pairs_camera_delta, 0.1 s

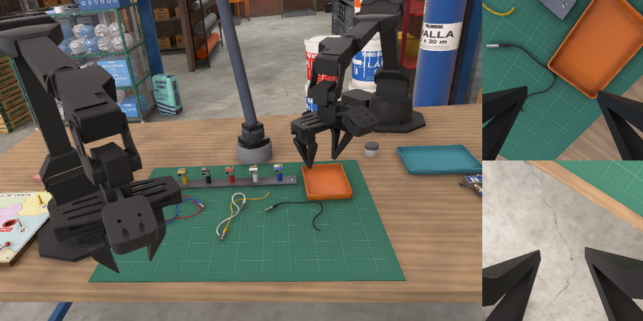R -147 136 493, 5 88 47, 88 -26 39, 42. L 174 -2 772, 6 86 50, 86 -30 41, 66. Camera 484, -9 -88 -47

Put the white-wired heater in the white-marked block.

R: position x=+6 y=-8 z=+14 rotation rx=-0.3 ry=-5.6 rz=-2.9 grip=-14 | L: position x=+3 y=+3 z=+5 rotation rx=+0.5 ry=+0.2 rz=-0.3
